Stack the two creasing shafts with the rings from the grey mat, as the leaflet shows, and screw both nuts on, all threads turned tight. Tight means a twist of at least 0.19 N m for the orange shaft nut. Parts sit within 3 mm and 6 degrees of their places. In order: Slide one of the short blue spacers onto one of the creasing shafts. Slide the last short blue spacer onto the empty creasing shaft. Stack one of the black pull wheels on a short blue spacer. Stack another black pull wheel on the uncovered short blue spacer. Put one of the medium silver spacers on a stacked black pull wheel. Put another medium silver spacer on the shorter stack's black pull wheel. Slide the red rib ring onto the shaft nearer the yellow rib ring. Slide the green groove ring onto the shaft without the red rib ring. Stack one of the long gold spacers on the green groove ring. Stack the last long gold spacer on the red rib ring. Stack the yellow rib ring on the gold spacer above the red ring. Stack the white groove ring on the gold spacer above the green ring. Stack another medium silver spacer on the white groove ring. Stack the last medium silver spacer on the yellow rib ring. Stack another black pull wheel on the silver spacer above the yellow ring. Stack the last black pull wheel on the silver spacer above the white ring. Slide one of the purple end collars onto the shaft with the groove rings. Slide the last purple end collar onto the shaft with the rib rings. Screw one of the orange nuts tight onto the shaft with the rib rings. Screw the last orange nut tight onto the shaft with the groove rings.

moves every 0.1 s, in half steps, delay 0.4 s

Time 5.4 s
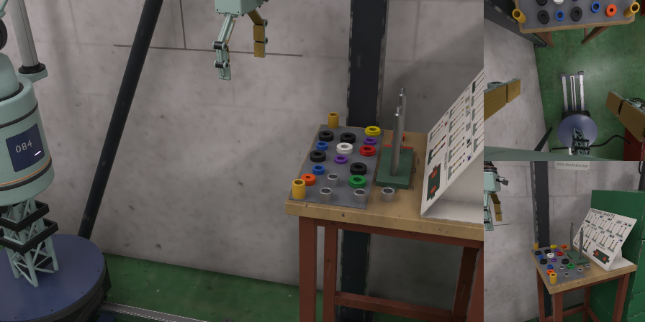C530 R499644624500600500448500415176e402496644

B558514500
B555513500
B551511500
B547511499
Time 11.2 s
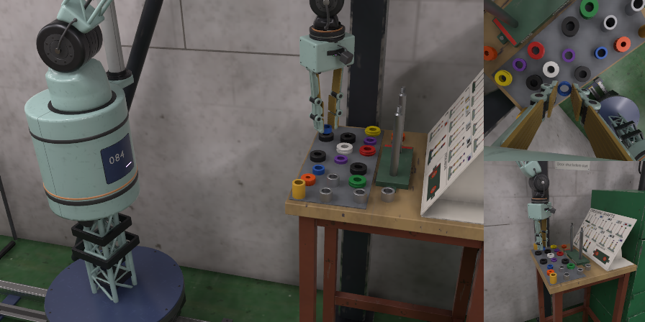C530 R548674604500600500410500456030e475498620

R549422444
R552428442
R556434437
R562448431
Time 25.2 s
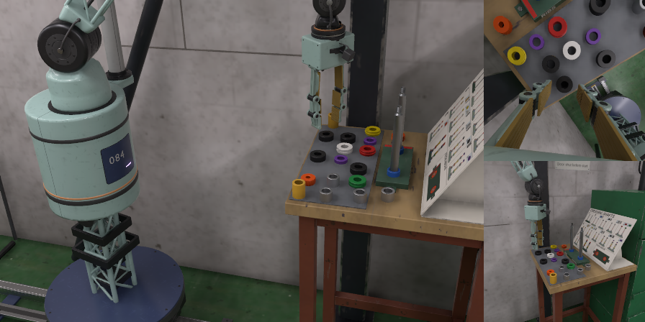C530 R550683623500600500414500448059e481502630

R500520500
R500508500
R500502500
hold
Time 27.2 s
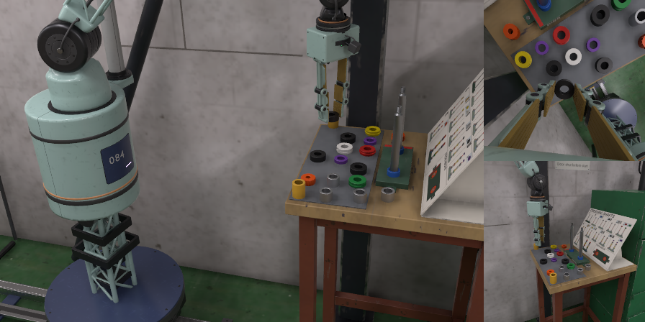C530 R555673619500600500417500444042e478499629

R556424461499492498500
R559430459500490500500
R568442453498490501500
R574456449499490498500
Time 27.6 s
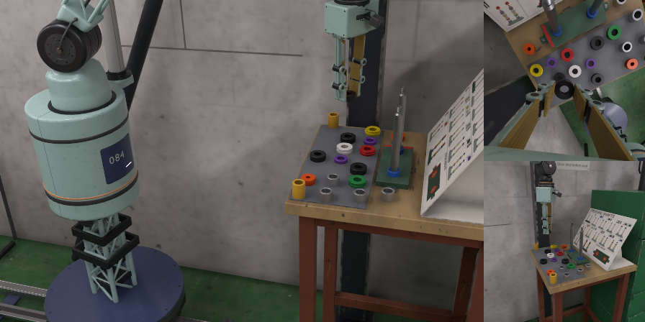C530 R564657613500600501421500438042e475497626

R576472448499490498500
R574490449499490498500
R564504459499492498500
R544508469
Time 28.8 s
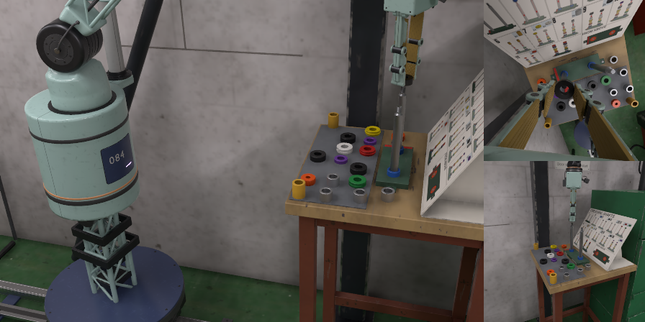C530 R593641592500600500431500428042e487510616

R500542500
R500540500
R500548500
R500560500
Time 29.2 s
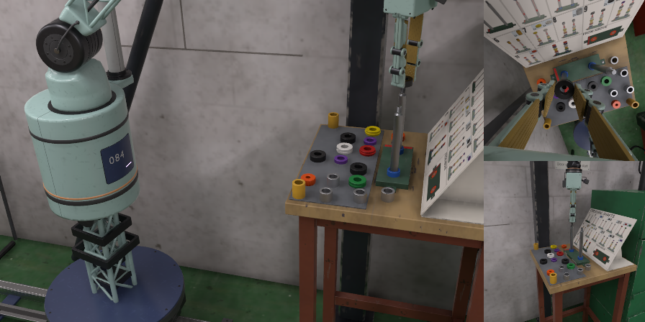C530 R594644592499600500431500428042e489512615

R500576500
R500588500
R500594500
R500594500
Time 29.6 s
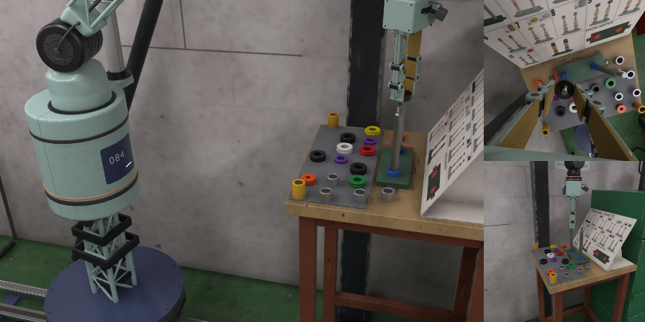C530 R594655592499600500431500428042e492516615

R500582500
R500570500
R498548501
R500532500
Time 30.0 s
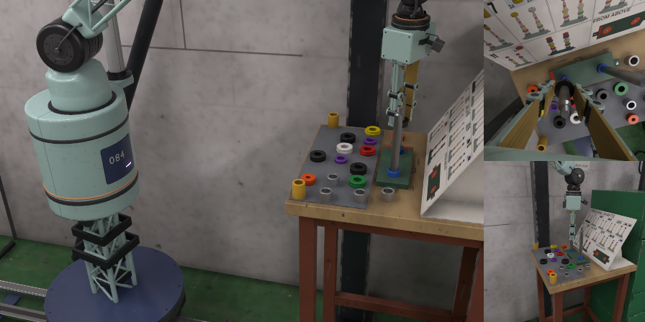C530 R594675592499600500431499428042e499524613

R500512500
hold
hold
hold
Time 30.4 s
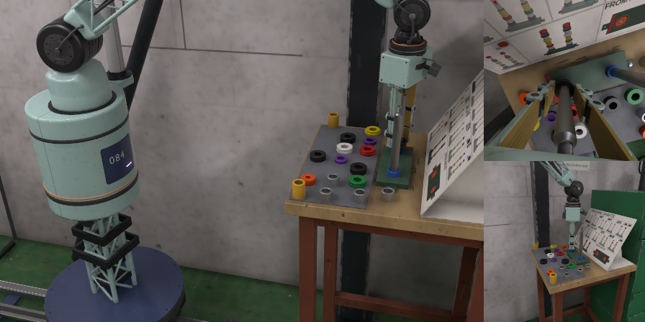C530 R593687592499600500431500428041e503530612

R500500500500500500517
hold
hold
hold
R497498502
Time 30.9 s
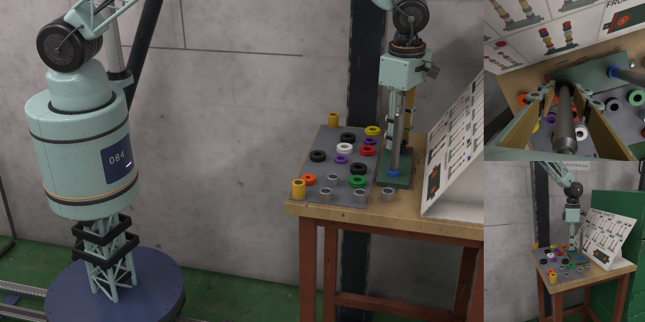C530 R594687592500600500431500428041e503530612

R484488516
R467476525500502500500
R444466517500508500500
R426468495500516500500
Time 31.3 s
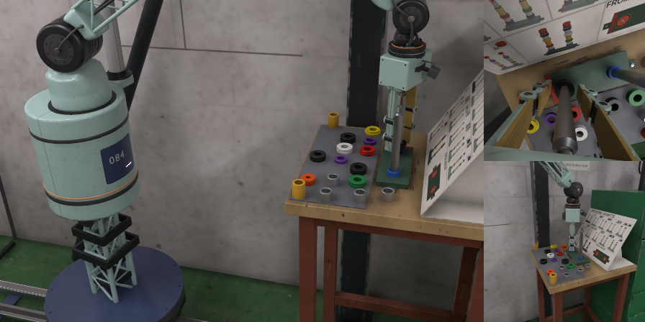C530 R593687592500600500431500428059e503529612

R423480458501520502500
R428494428501522502500
R437508415502522503500
R442512423502520503500
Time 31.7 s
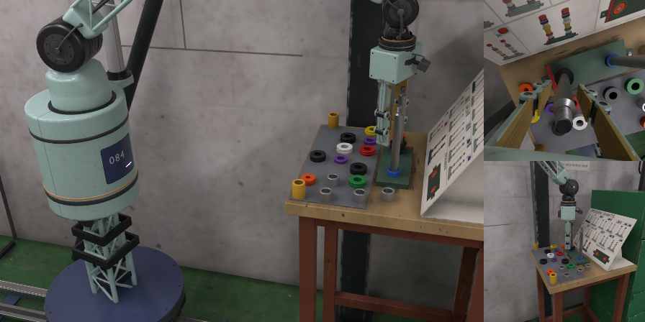C530 R584682596501600500428500431059e495519614

R456514443501514504500
R470510460498510504500
R486504480
hold
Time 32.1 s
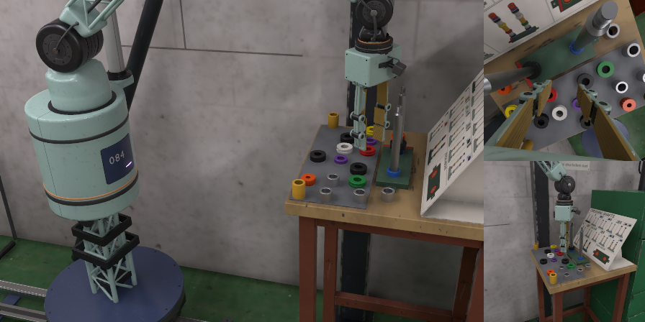C530 R569681581501600501418502443059e487514604

hold
hold
R500518500
R498536501
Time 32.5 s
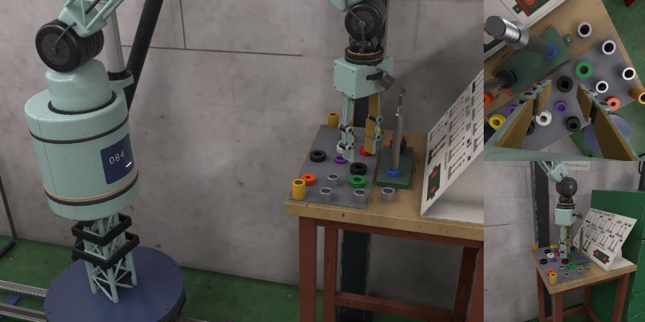C530 R564683574501600501414501448059e486513601

R499546503
R499540503
R500528500
R502520499
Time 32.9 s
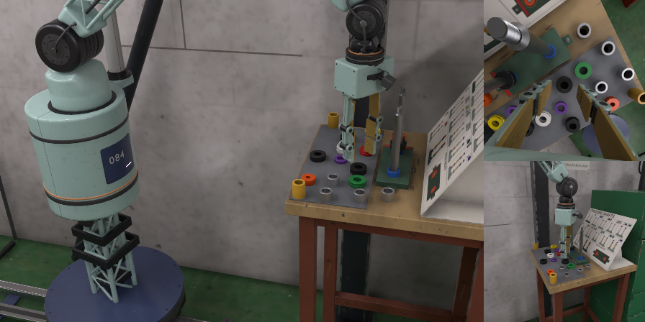C530 R564685574500600500414500448059e488516601

R500510500
hold
hold
R500498500500500500478
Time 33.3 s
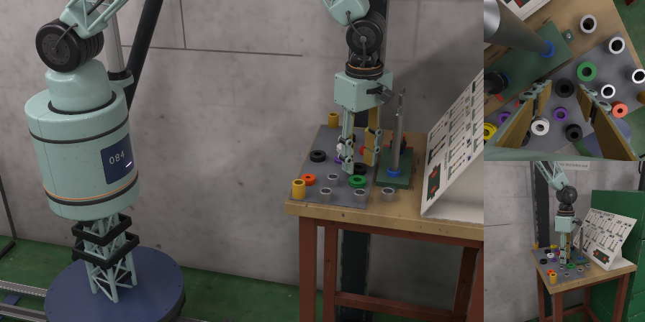C530 R564693574499600500414499448059e491520600

hold
hold
hold
hold
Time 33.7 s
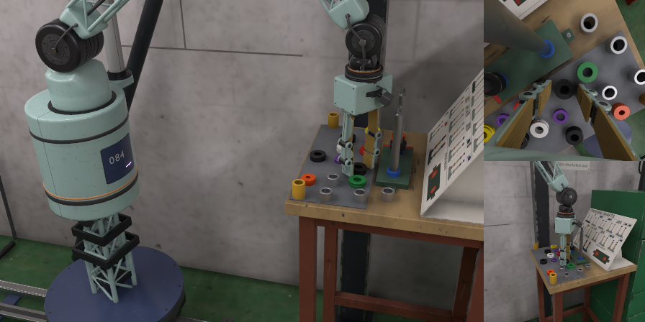C530 R564694574500600500414500448059e492520600

hold
R500496500
R500476500
R500448500
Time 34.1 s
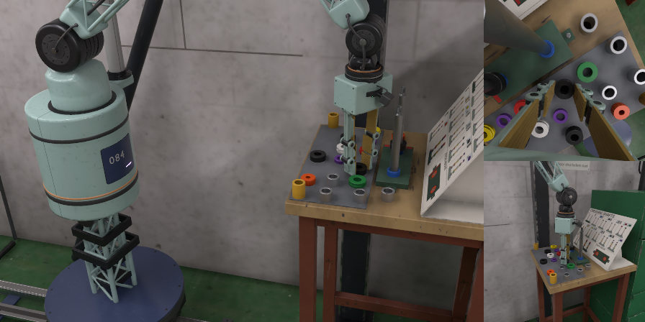C530 R564694574499600500414500448043e492520600

R500420500500504500500
R503402498500510500500
R505392497501514502500
R509390496501514502500
R513392494502514503500
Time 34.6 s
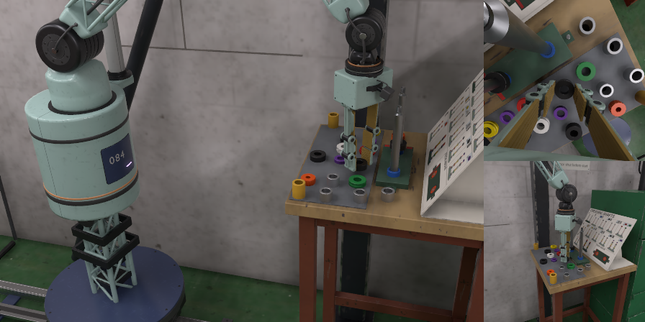C530 R564686574500600500414500449043e486514602

R518394490501514502500
R529398485501514502500
R540408480501512502500
R559438469501512502500
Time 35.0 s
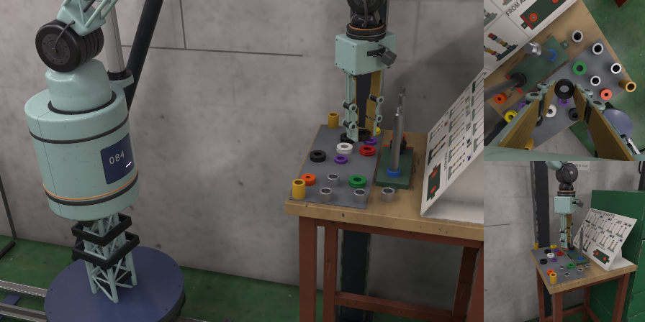C530 R565666574501600500410501456043e479505604

R570472461501512502500
R564500466500510500500
R545510477
R523508487
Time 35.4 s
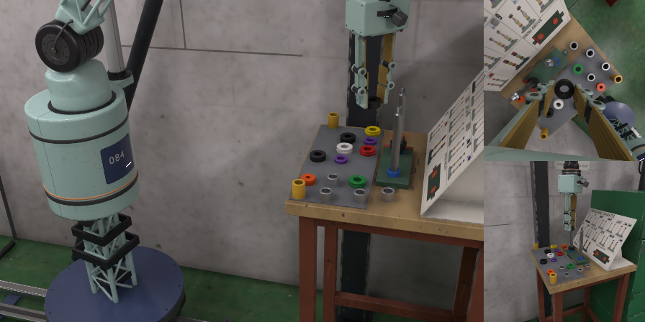C530 R571643571500600500406500465043e474501605

R508504494498502497500
hold
hold
R500516500
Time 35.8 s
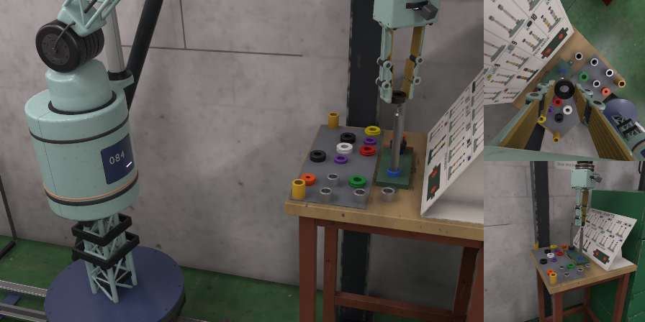C530 R584640564499600501404499472043e483510601

R500532500
R500542500
R500542500
R500550500
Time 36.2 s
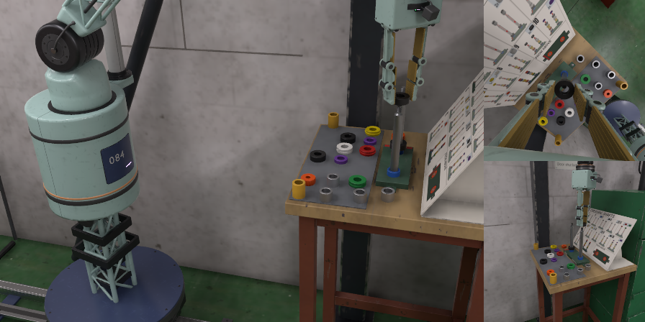C530 R584641564500600500404500472043e483510601

R500562500
R500576500
R500588500
R500594500
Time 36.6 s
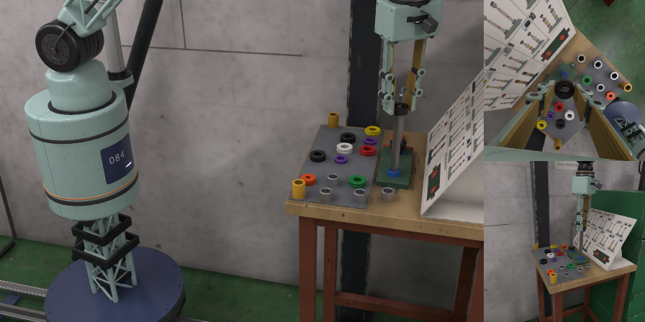C530 R584650564499600500404500472043e486514600

R500592500
R500584500
R500570500
R500548500
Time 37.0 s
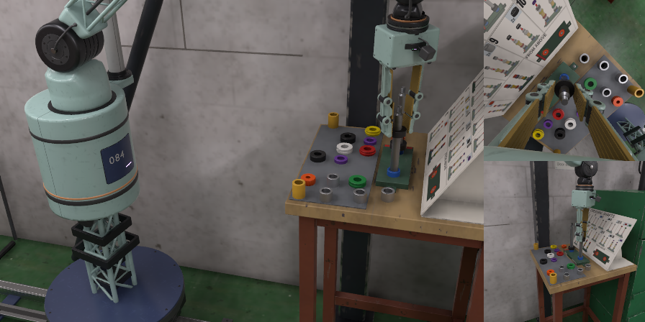C530 R584667564499600501404499472043e492521597

R497532499
R497514499
R500502500
hold
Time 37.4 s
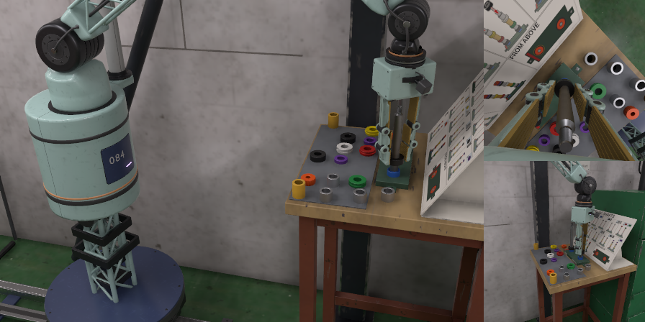C530 R584684564499600501404499472043e497529596

hold
R500500500500500500514
hold
hold
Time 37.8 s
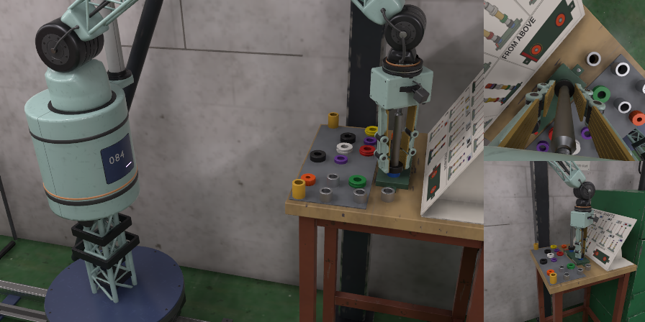C530 R584687564500600500404500472043e498529595

hold
R500500500
hold
R502494489
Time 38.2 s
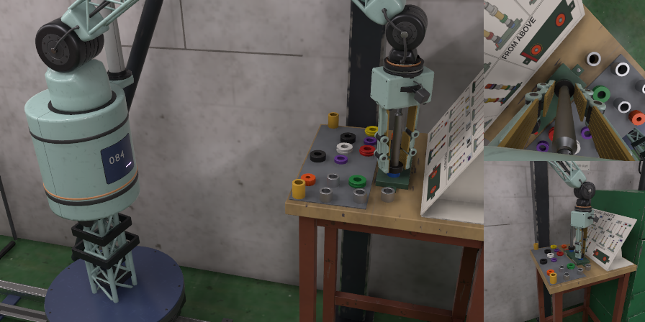C530 R584687564500600500404500472056e498529595

R508482470
R504472449500496500500
R488468433500488500500
R458474432500482500491
R427488443499478498500
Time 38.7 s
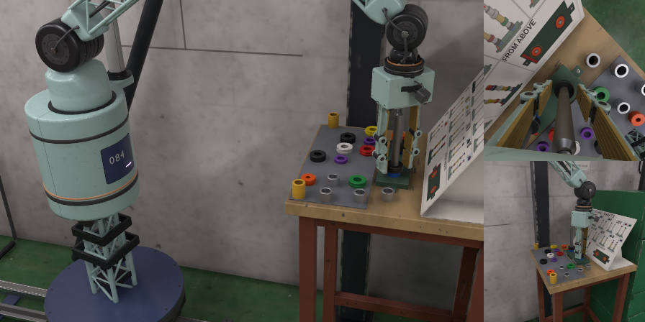C530 R584686562500600500404500472057e497529595

R410502458499478498500
R410510465500480500500
R426512471499484503500
R448510480499488503500
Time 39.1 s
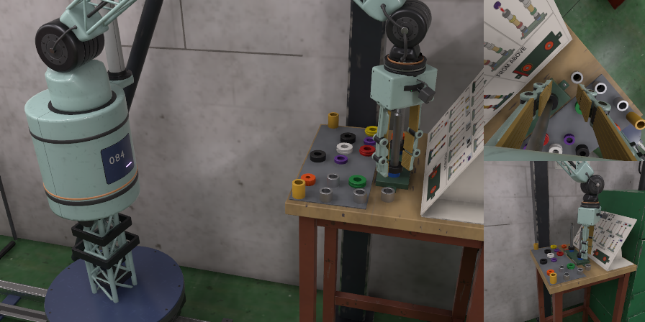C530 R579680548500600500407500463057e493527588

R470506489499492503500
R488504496
hold
hold
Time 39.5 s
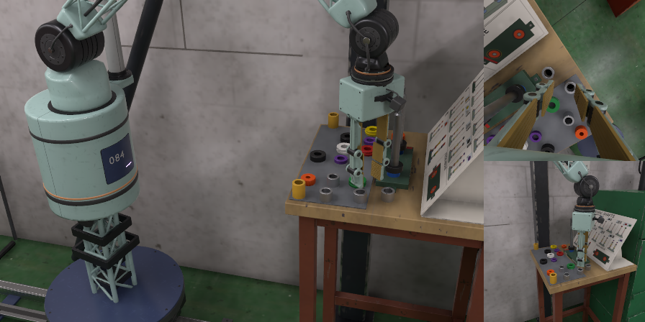C530 R560683541502600500414501449048e482518582

hold
R500518500
R500532500
R500540500
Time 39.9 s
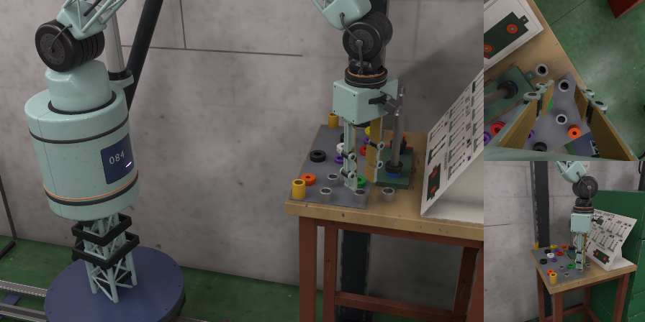C530 R559683541500600500415501448048e482518582

R498534501
R500526500
R501518502
R500508500
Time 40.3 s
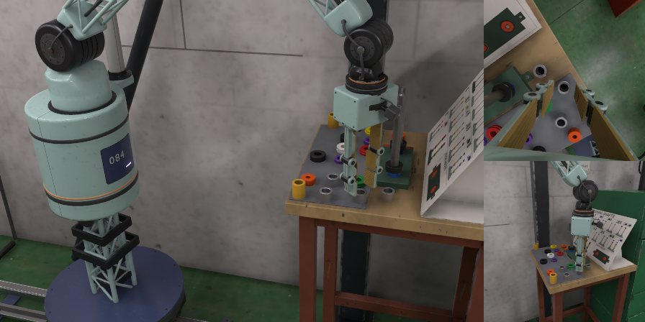C530 R558689541500600500415500448048e485522580

R500502500
hold
R500500500500500500477
R500500500
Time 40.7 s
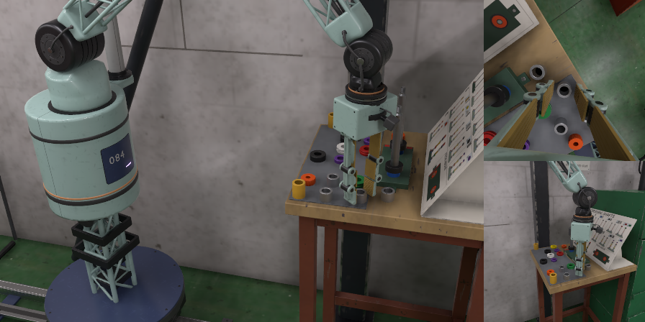C530 R559693541500600500415500448048e486524580

hold
hold
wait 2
R500496500
R500474500
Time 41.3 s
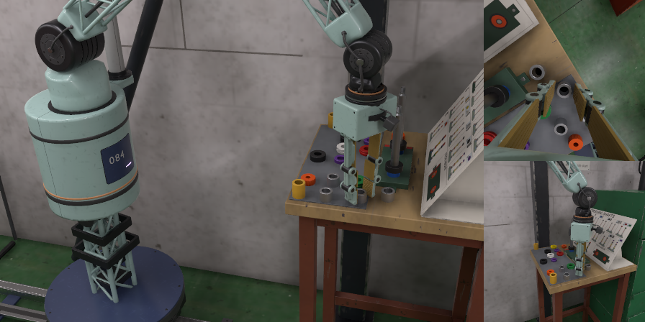C530 R559693541500600500415500448031e486524580

R501448502
R508420509
R517404515
R526396523
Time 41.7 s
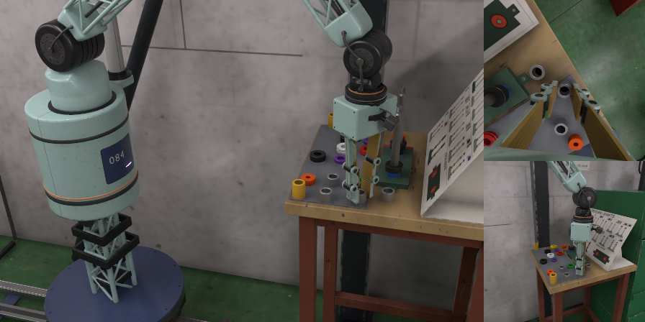C530 R558692541500600500415500448030e485522580

R529396528
R533398531
R537400533
R543406538501500502500
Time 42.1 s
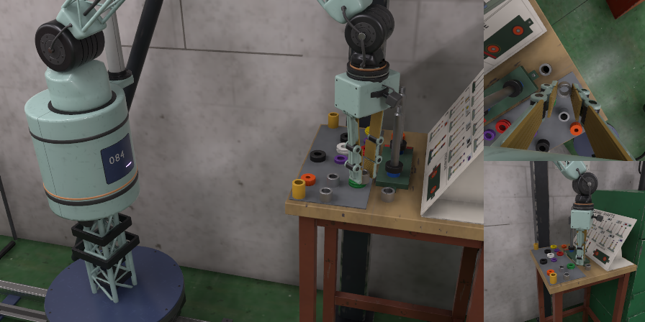C530 R561674543501600500414501448030e479513586

R548414545
R557434551
R561456553
R552482547
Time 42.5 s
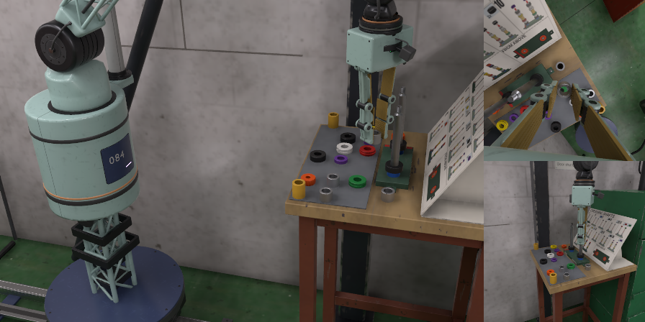C530 R569652550500600500414500448030e476507594

R537502533
R519508516
R506504505
R500498500
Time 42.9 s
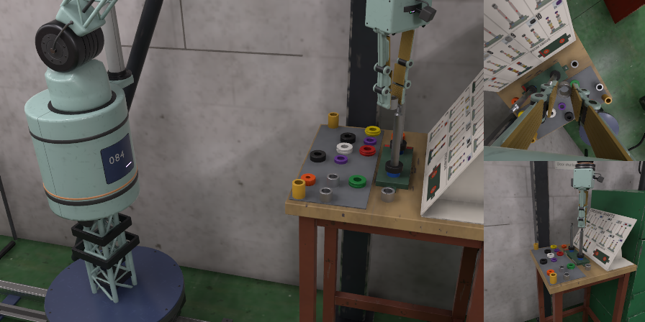C530 R580639560499600499414499448030e480508600

hold
R500504500
R500518500
R500534500
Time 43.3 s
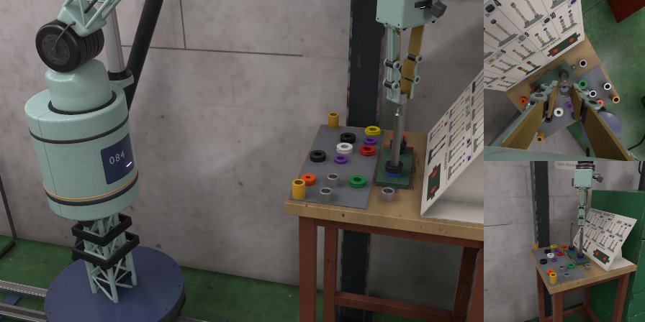C530 R584639564500600500414500448030e482509601

R500544500
R500548500
R500562500
R500578500
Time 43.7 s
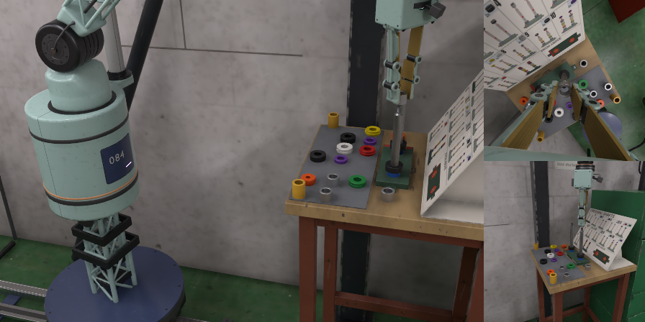C530 R584642564500600500414500448030e483511601

R500592500
R500600500
R500594500
R498582501
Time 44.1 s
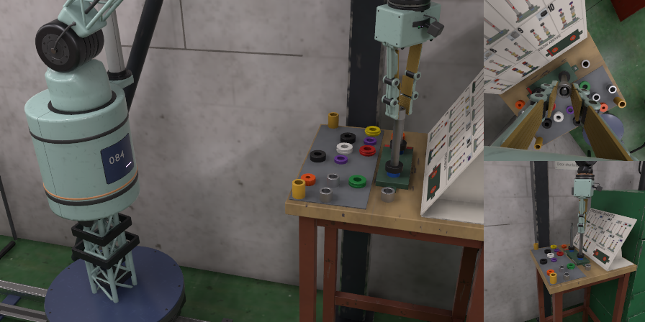C530 R584654564499600500414500448030e487516599

R498560501
R500538500
R498516501
hold
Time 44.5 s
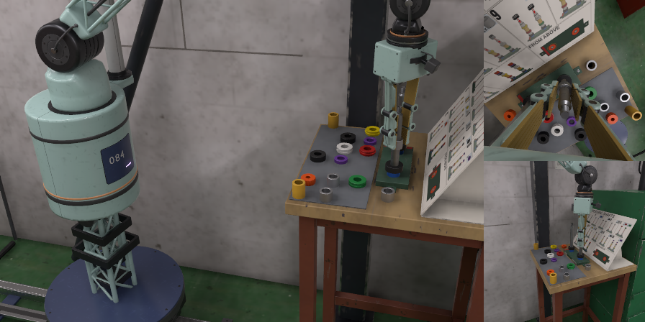C530 R584675564499600500414499448030e494524597

hold
R500500500
R500500500500500500518
hold
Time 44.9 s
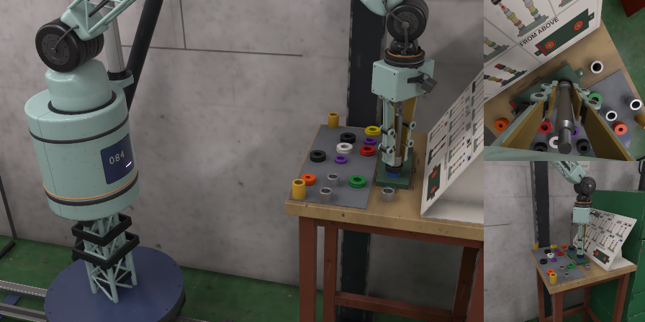C530 R584682564500600500414500448030e496526596

hold
hold
R498500504
R486496522
